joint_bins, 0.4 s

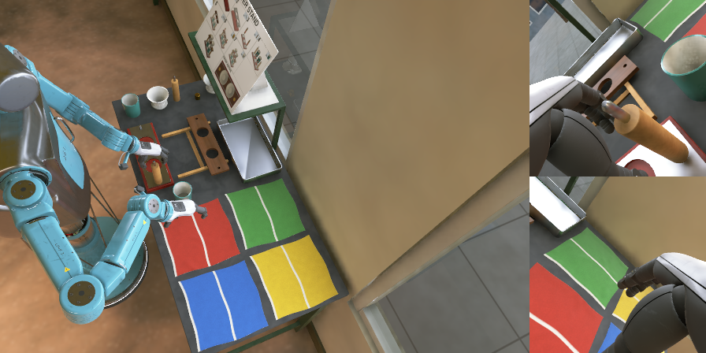R joints 86 81 -95 134 49 -62 63, 404 -317 263, 0 0 -100, 100 0 0, 96, tips 15 -12 123, 21 106 124, 4 106 125. L joints 23 9 -60 111 -11 -95 58, 377 9 118, 1 1 -100, -100 0 -1, 58, tips 15 -10 124, 21 -83 125, 4 -83 125. Torso joints 429. Base. Camera 312 -867 1500, 28 42 -86, 92 -39 10

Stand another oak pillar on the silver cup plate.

128 128 128 128 128 128 128 255 128 128 128 128 128 128 128 128 128 129 164 153 141 159 146 117 154 128 128 128 128 128 128 128 128 128 128 128 128 128
